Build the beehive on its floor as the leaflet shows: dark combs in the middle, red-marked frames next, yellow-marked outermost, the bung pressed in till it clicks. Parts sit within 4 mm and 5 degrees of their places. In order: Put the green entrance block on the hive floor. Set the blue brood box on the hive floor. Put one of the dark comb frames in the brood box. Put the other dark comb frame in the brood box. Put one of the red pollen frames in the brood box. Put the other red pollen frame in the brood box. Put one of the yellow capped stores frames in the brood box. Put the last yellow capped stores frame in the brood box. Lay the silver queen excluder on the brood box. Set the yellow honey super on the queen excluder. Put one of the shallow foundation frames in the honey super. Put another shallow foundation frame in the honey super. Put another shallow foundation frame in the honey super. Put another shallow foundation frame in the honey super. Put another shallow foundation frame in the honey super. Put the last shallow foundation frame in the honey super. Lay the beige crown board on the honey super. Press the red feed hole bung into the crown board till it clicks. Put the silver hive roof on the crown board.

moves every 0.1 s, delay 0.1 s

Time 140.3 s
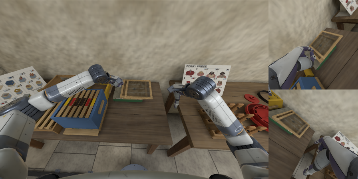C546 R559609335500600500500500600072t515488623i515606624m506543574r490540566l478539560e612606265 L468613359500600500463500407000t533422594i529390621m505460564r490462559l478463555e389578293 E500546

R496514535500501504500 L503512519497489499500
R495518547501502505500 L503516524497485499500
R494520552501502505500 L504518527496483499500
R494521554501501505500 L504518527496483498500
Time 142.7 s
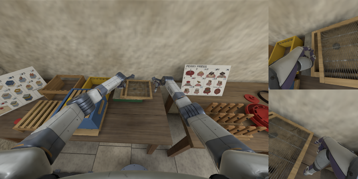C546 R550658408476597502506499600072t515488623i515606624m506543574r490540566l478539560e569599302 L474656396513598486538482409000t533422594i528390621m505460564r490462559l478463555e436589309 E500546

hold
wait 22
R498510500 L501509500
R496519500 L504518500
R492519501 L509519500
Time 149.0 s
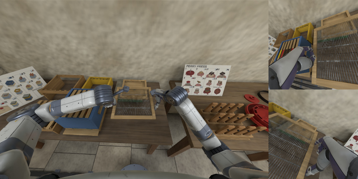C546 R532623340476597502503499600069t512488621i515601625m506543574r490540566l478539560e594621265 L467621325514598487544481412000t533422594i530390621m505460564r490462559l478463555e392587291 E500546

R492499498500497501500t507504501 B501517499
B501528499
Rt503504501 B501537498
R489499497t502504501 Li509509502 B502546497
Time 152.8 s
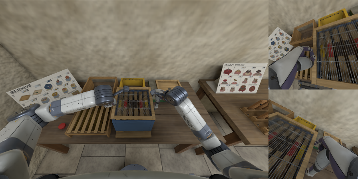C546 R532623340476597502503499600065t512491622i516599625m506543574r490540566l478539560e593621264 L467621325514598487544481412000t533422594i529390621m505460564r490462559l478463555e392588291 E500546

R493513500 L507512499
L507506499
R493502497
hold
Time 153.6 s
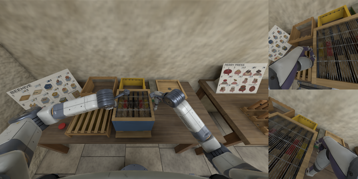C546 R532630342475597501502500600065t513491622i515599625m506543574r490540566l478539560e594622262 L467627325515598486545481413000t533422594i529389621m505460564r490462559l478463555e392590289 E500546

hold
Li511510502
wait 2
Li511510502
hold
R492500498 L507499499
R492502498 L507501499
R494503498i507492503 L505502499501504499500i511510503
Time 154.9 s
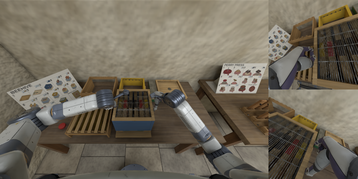C546 R533631342475597502502499600064t515491622i517598626m506543574r490540566l478539560e594622262 L466628326515598487546482413000t533422594i533393623m505460564r490462559l478463555e391590289 E500546

R500506500499500500500i504496501 L495506501i504507501
R503503500i504498501 L493503501499501500500i502505501
R508498500 L490498500i500503501
R509488499i501500500 L489488500i498501500
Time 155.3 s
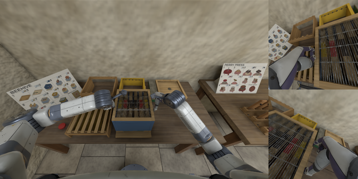C546 R534632342475597501502499600062t518492622i522594627m506543574r490540566l478539560e595622260 L463629326515598486546481413000t533422594i537399624m505460564r490462559l478463555e389590287 E500546

R506475499t498497501i496505499 L493474500i494493498
R502470500t497496501i494510497 L498469500i493491498e498485508
R501473501i494510497 L500474500e499484509
R500483500 L500484500i497497499e498487506
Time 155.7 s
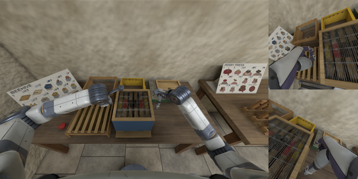C546 R536623342475597501502499600069t516488623i518600626m506543574r490540566l478539560e596620264 L461620326515598486545481413000t533422594i531392622m505460564r490462559l478463555e387586287 E500546

R500492500 L500492500e499493503
Le499497501
hold
hold
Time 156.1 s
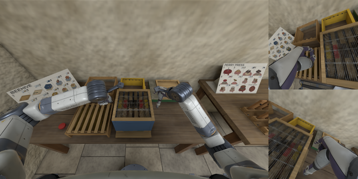C546 R536619342475597501502499600071t515488623i516605624m506543574r490540566l478539560e596619267 L461617326515598486545481413000t533422594i529390621m505460564r490462559l478463555e387582289 E500546

hold
Le496487503
Le494477505
Le493471506
Le495470506
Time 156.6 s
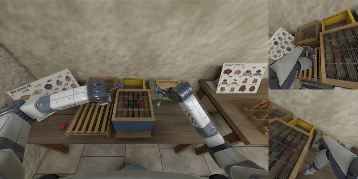C546 R536620342475597501502499600072t515488623i516605624m506543574r490540566l478539560e596619266 L461617326514598486545481413000t533422594i529390621m505460564r490462559l478463555e385577290 E500546

Le495471505
Le497470505
Le499471505
Le500475504
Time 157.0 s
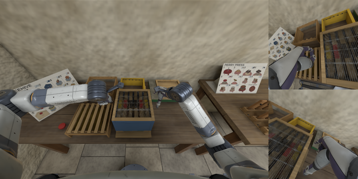C546 R536619342475597501502499600072t515488623i516605624m506543574r490540566l478539560e596619266 L461617326515598486545481413000t533422594i529390621m505460564r490462559l478463555e384565292 E500546

hold
hold
hold
R500501500 L500502500
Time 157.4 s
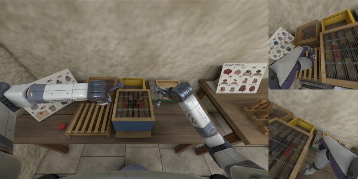C546 R536619342475597501502499600072t515488623i516605624m506543574r490540566l478539560e596619267 L461617326515598486545481413000t533422594i529390621m505460564r490462559l478463555e384559293 E500546

R500507500e500507500 L500507500e499505500
R500516500e500516500 L500516500e499514500
R500523500e500522499 L500523500e499521499
R500526500e500523498 L500526500e500524499
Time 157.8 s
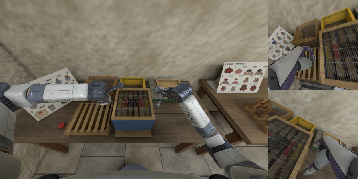C546 R536620342475597501502499600072t515488623i516605624m506543574r490540566l478539560e596618266 L461617326515598486545481413000t533422594i529390621m505460564r490462559l478463555e384557294 E500546

R500526500e501523498 L500525500e500524499
R500522500e500522501 L500522500e500522500
R500513500e499518504 L500514500e499517500
hold
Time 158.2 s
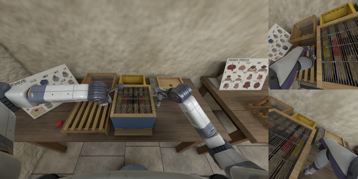C546 R536621342475597501502500600072t515488623i516605624m506543574r490540566l478539560e596618266 L461618326515598486545481413000t533422594i529390621m505460564r490462559l478463555e384558293 E500546

hold
hold
hold
hold
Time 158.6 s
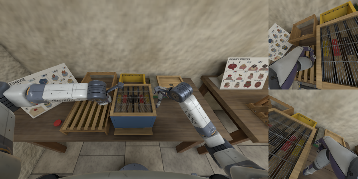C546 R536619342475597501502499600072t515488623i516605624m506543574r490540566l478539560e596619267 L461617326515598486545481413000t533422594i529390621m505460564r490462559l478463555e384559294 E500546

R500501512500500499500
R500501525500500498500
R499500540500500497500
R499500550500501496500
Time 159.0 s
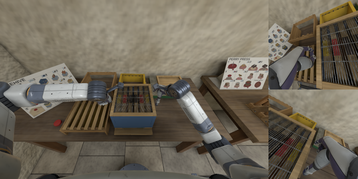C546 R536620347477597501502500600072t515488623i516605624m506543574r490540566l478539560e595618270 L461617326515598486545481413000t533422594i529390621m505460564r490462559l478463555e384559294 E500546

R499500557500501496500
R499500558501500496500
R499499559501500496500
R499500559501501496500
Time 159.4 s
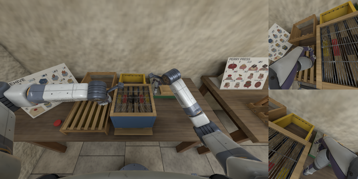C546 R536620368482598500502500600072t515488623i516605624m506543574r490540566l478539560e587612284 L461617326515598486545481413000t533422594i529390621m505460564r490462559l478463555e384559293 E500546

R495504559501501496500
R489510556501501496500
R480518550
R472526542501500498500 L500500500
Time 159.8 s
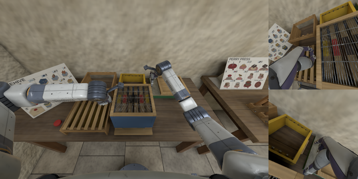C546 R533622395488599500503500600072t515488623i516605624m506543574r490540566l478539560e576602298 L461617326514598486545481413000t533422594i529390621m505460564r490462559l478463555e384559293 E500546

R467531534
R467532528
R473526520
R481518513
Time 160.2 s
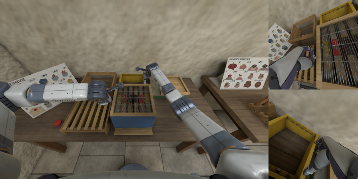C546 R521635408489599500502501600072t515488623i516605624m506543574r490540566l478539560e559593307 L461617326515598486545481413000t533422594i529390621m505460564r490462559l478463555e384559293 E500546

R490509507
hold
hold
hold
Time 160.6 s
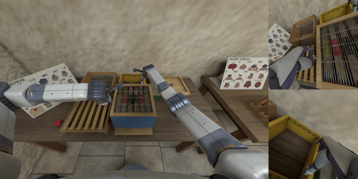C546 R517638411489599501502500600072t515488623i516605624m506543574r490540566l478539560e551589309 L461617326515598486545481413000t533422594i529390621m505460564r490462559l478463555e384559294 E500546

R501510499
R503519499
R506523499
R509520500 L500500502
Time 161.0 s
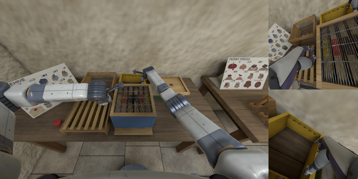C546 R518643411489599501502499600072t515488623i516605624m506543574r490540566l478539560e551590308 L461617326515598486545481413000t533422594i529390621m505460564r490462559l478463555e384559294 E500546

R512513500 L501500510500499499500
R514505501 L501500521500498499500
R514500501 L502500535500495499500
R515500501500499500500t497500500 L502500546501494499500
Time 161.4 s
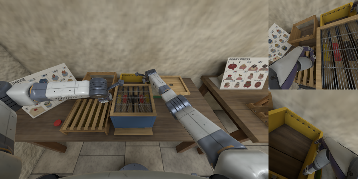C546 R522647411489599501503499600072t518488623i516605624m506543574r490540566l478539560e552592308 L461617330516598486546480414000t533422594i529390621m505460564r490462559l478463555e385559294 E500546

R516501502i498501500 L503500552501493499500e518499515
R517501502500499500500t496500500 L503500553501493499500e520498516
R516500501500499499500t495501500 L504499554501492499500e523500517
R514499501500499499500i497501500 L503500554501492499500e523501516
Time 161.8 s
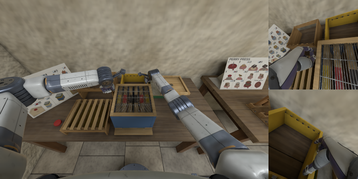C546 R527647411489599501501499600072t517487623i517605624m506543574r490540566l478539560e556592308 L462617353519598488555480419000t533422594i529390621m505460564r490462559l478463555e392559300 E500546

R507494501 L503500555501492499500e527501517
R501487501t496500500 L503500555502493499500e528501516
R502478501501500501500i498500500 L504502554502493499500e533502517
R509475501501500503500i498502499 L505506553502493499500e539504518
